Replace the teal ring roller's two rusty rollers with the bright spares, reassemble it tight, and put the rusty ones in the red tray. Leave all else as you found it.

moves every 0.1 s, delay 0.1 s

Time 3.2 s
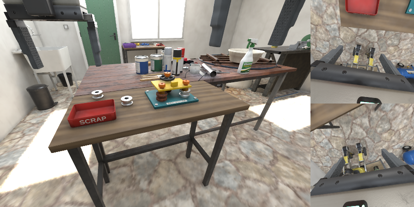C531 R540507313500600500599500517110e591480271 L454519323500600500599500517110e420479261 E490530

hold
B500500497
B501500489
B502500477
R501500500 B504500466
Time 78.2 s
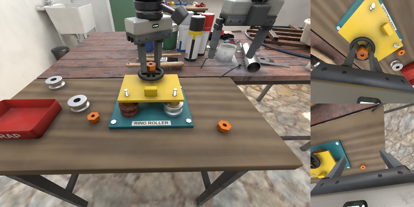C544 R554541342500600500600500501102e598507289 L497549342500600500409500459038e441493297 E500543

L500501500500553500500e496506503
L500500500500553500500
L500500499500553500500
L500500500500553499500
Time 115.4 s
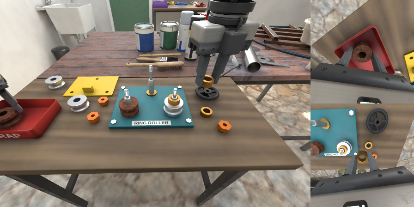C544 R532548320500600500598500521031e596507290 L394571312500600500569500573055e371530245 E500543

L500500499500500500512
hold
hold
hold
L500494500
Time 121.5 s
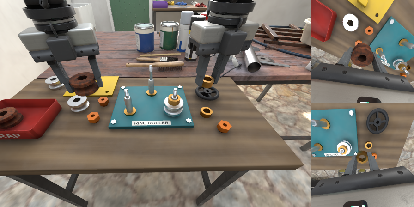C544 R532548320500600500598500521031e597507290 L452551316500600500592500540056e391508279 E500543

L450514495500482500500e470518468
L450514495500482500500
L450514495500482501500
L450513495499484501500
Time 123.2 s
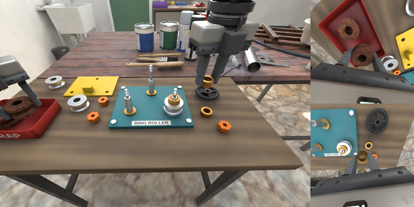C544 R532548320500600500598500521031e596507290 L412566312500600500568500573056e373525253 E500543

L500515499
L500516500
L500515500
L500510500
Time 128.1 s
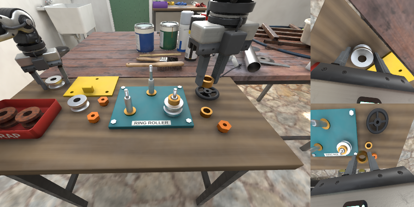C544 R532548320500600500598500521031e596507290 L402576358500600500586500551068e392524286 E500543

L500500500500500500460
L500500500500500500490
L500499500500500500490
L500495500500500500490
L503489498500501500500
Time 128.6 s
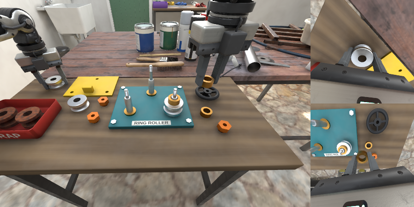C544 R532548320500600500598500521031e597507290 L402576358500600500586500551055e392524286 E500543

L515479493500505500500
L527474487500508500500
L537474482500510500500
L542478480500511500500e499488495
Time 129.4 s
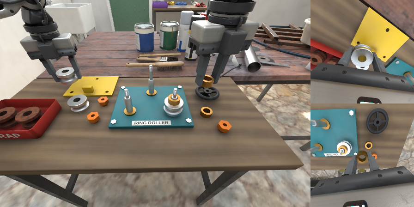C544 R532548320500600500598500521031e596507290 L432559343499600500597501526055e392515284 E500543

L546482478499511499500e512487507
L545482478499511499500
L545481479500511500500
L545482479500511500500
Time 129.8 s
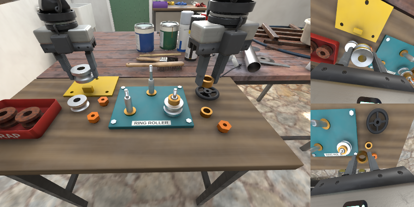C544 R532548320500600500598500521031e596507290 L452551333500600500600500509055e398510288 E500543

L545482478500511500500
L544483478500510499500
L544486479500508499500e525486510
L541492480500506500500e525487509
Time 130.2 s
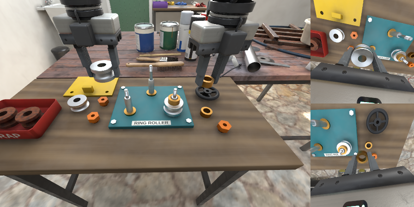C544 R532548320500600500598500521031e596507290 L472545324500600500600500494055e408504293 E500543

L530502485e518494507
L517511492e509501505
L506509497
hold
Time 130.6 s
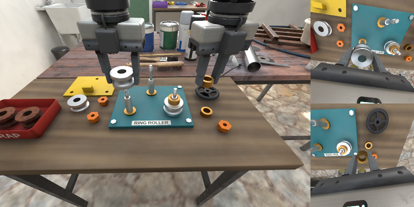C544 R532548320500600500598500521031e596507290 L481548319500600500600500491055e414503295 E500543

hold
hold
L500503501
L500509501
L500518500
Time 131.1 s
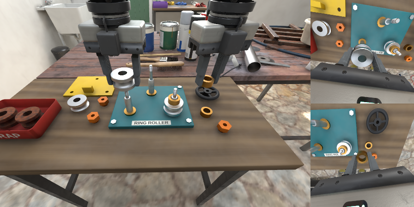C544 R532548320500600500598500521031e596507290 L481549319500600500600500492055e414504295 E500543

L500526500
L500532500
L500533500
L500532500e499512504
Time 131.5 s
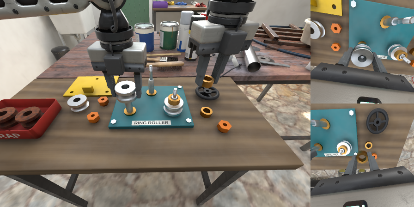C544 R532548320500600500598500521031e596507290 L481561319500600500600500492055e412510297 E500543

L500527500e499510503
L500515500e498505501
hold
hold
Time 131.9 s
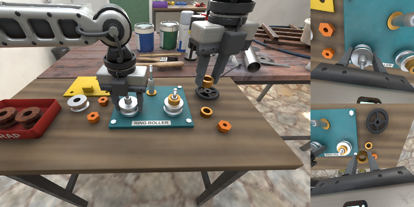C544 R532548320500600500598500521031e596507290 L481571319500600501600500492055e412513298 E500543

hold
L500501500499500500512
hold
hold
hold
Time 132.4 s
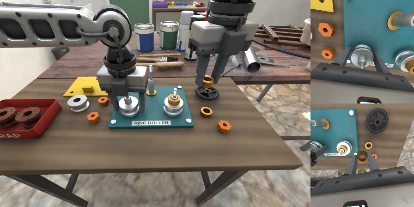C544 R532548320500600500598500521031e596507290 L481571319500600500600500492067e412513298 E500543

L500493499
L500481500
L500472500
L500468500
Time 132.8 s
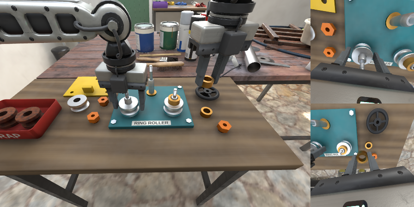C544 R532548320500600500598500521031e596507290 L481566319500600500600500492067e412511297 E500543

L500466500
L500466500
L491470501500501500500
L475475505500503500500
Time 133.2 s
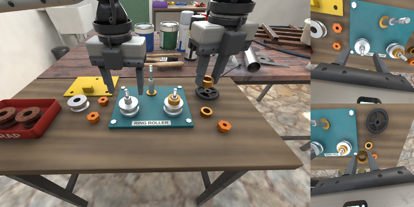C544 R532548320500600500598500521031e596507290 L481551319500600500600500491067e412505295 E500543

L461485508500505500500e474499484
L452499509500506500500
L448509509500506500503
L448514510500505500500
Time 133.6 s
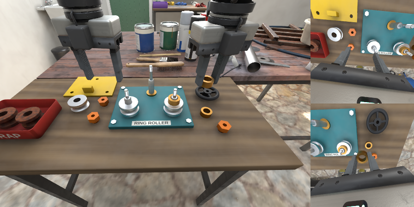C544 R532548320500600500598500521031e596507290 L463547323500600500599500484069e399509288 E500543

L451519510500505501500
L455525509500505501500
L466529506500504500500e481515484
L481528503
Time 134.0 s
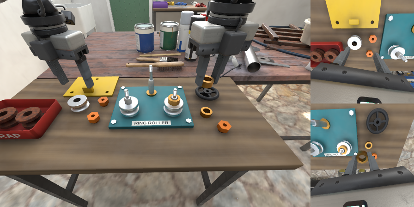C544 R532548320500600500598500521031e597507290 L442557327500600500597499476070e388517280 E500543

L492520502
L498509501
L500502500
hold
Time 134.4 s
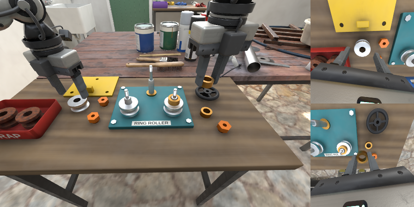C544 R532548320500600500598500521031e597507290 L438564328501600500597499475070e386519279 E500543

hold
L500505500
L500512500
L500518500
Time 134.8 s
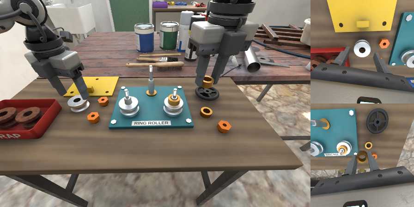C544 R532548320500600500598500521031e596507290 L438566328500600500597500475070e386520279 E500543

L500519500
L500513499
hold
hold
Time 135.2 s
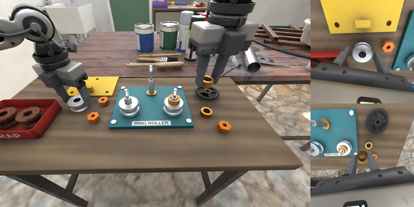C544 R532548320500600500598500521031e596507290 L438572327500600500597499476070e385522279 E500543

L500499501500500500460
L500500501500500500460
L500500500500500500460
L500500500500500501490
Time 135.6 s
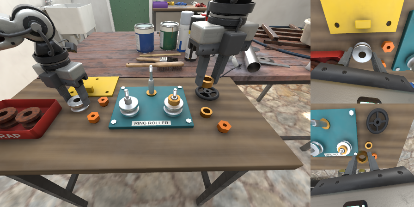C544 R532548320500600500598500521031e596507290 L438572328500600500597499476055e386522279 E500543

R498500500 L500499500500500501490
R487499500 L500496500500500500490
R475498499 L500489500
R463497499 L499475505501499500500
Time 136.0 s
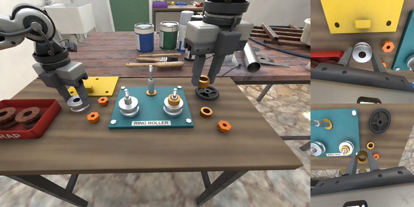C544 R527548320500600500598500521031e592506292 L438570328500600499597500476055e386522279 E500543

R456497499 L500464510501498500500
R453497499 L499457516500497500500e511481507
R453496499 L498454519500497500500e515480510
R453496499e458491507 L497455520e516481510
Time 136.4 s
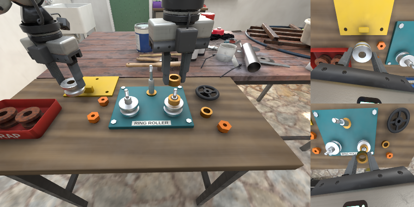C544 R507546320501600500598499521031e574502299 L438552334500600500598500479055e391514282 E500543

R453497499 L498459519501498500500e517482510
R454498499 L499467515e515485508
R457499499 L499477510500499500500e511489505
R468504500 L499488505
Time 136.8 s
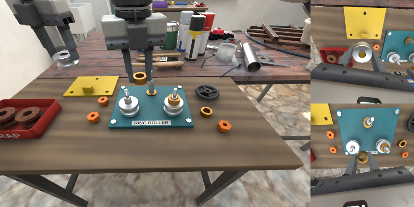C544 R486545319501600500598499521031e555500300 L437538341500600500598500482055e397508286 E500543

R481509500
R491507500
L500498500
hold
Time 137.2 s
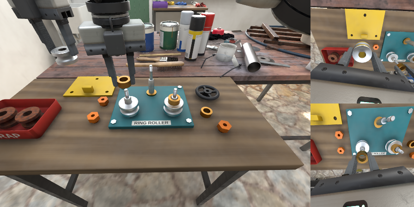C544 R481548319500600500598500521031e550501301 L437537341500600500598500482055e398507286 E500543

hold
hold
hold
R501504499
R501509499
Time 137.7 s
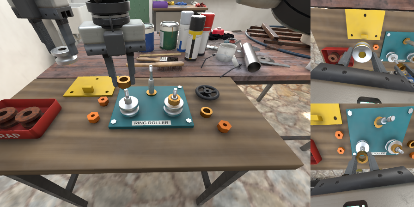C544 R481549319500600500598500521031e550502301 L437537341500600500598500482055e398507286 E500543

R501518500
R500526500
R500529500
R500526500
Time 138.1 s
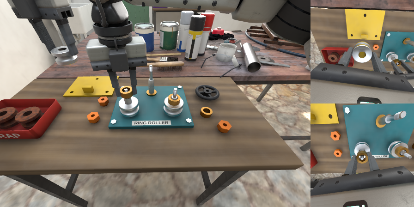C544 R481559319500600500598500521031e551506303 L437537341500600500598500482055e398507286 E500543

R500516499
hold
hold
R500501500500500500512
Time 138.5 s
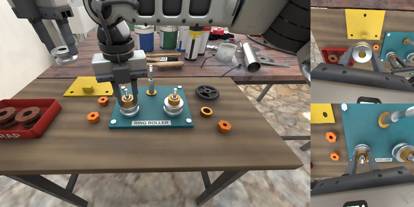C544 R481563319500600500598500521031e551508304 L437537341500600500598500482055e398507286 E500543

hold
hold
hold
R500493500
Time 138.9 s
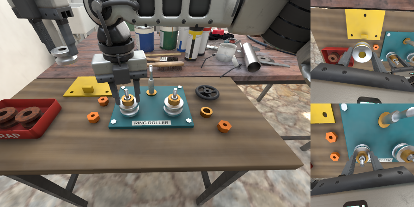C544 R481563319500600500598500521043e551508304 L437537341500600500598500482055e398507286 E500543

R501482500
R501474499
R500469500
R506467500 L508498500
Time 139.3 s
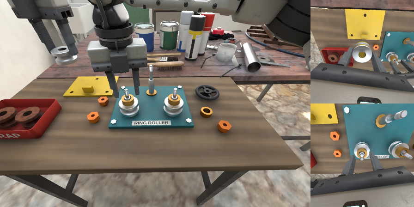C544 R481553319500600500598500521043e551504302 L437537341500600500598500482055e397507286 E500543

R519465500e515482492 L523497500
R534471500 L538496500
R546484500 L548496500
R553497501500501500503 L553496501
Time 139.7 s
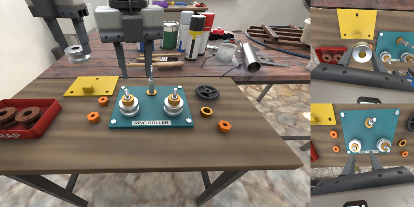C544 R495541319500600500598500521043e563499299 L452537341500600500598500482055e406505291 E500543

R555503501 L554495501
R554507501 L554495501e538490514
R553511501 L554495501e541490512
R552516500 L554495501e543493511
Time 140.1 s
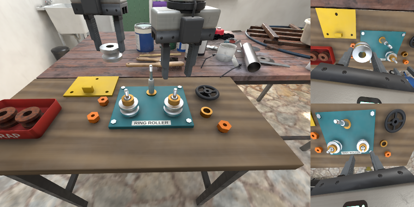C544 R519544320500600501598500520046e585503295 L476535342500600500598500482055e423502298 E500543

R549523500 L553496500e545495509
R541532501499500500503 L545501500e538498506
R531540501 L532507501e526502504
R520540500 L517508501e514503502
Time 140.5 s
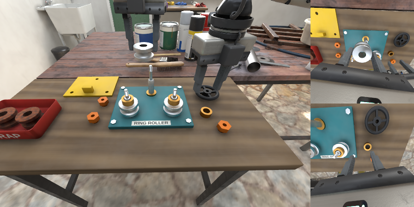C544 R537558320499600500598501520049e601513289 L495536342500600500598500482055e439501301 E500543

R510534499 L506504500
R504522499e503506499
R501509500
hold
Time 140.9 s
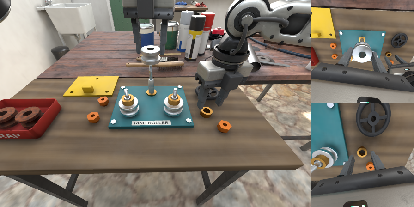C544 R540568320500600500598500520049e604517287 L497538342500600500598500482055e440501301 E500543

hold
hold
R500505500 L500502500
R500512500 L499508500
R500518499 L499517500
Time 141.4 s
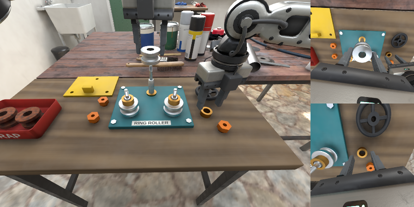C544 R540570320500600500598500520049e605518288 L497539342500600500598500482055e440502302 E500543

R500520499 L500523499
R500513500 L500528500
R500504500501500500460 L500531500
R499500500501500500460 L500533499
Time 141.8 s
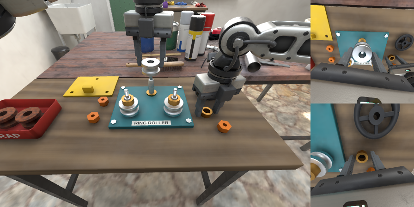C544 R540576320500600500598500520048e605520288 L497550342500600500598500482055e436508304 E500543

R500500500500500500466 L500532500
L500528500
L500523500
L500513499
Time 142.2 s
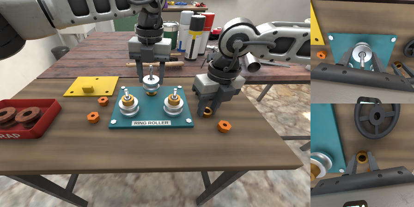C544 R540576320500600500598500520031e605520288 L497565342500600500598500482055e435514306 E500543

hold
hold
R500499500
R500495500
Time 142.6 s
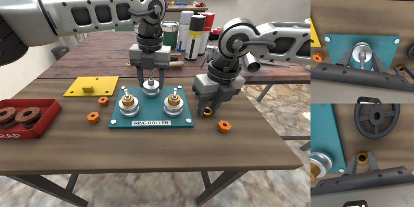C544 R540576320500600500598500520031e605520288 L497567342500600500598500482055e434515306 E500543

R500489501
R503476509
R507464518
R511459525
